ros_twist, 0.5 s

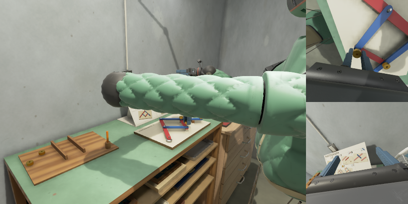R 623 -668 1182, 100 -3 -7, -5 -97 -23, 110. L 484 -299 953, 0 0 -100, 71 -71 0, 25. Camera 307 676 1345, 35 -89 -28, -93 -37 0

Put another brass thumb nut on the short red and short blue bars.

right_twist: {linear: {x: 0.000, y: 0.000, z: 0.000}, angular: {x: 0.00, y: 0.00, z: 0.00}}
right_gripper: {position: 0.110}
left_twist: {linear: {x: 0.001, y: 0.001, z: -0.009}, angular: {x: 0.00, y: 0.00, z: 0.00}}
left_gripper: {position: 0.000}
